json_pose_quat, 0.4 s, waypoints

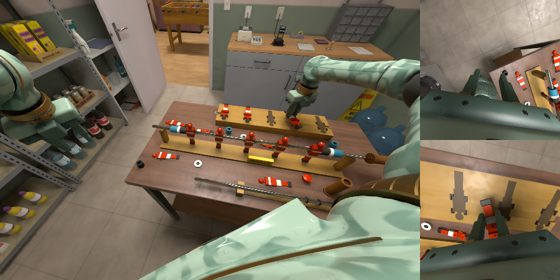R 449 -585 85, 0 -1 -100, -20 -98 1, 22. L 500 218 213, 19 6 -98, 32 -95 0, 42. Base. Head -23 50. Camera 126 -30 520, 59 -25 -77, -39 -92 0
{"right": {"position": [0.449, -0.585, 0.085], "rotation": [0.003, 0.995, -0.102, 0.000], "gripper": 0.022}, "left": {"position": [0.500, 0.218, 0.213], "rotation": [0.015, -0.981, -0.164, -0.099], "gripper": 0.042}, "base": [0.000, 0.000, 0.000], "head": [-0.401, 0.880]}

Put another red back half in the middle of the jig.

{"right": {"position": [0.507, -0.550, 0.084], "rotation": [0.004, 0.970, -0.242, 0.000], "gripper": 0.014}, "left": {"position": [0.500, 0.219, 0.213], "rotation": [0.012, -0.981, -0.165, -0.099], "gripper": 0.043}, "base": [0.000, 0.000, 0.001]}
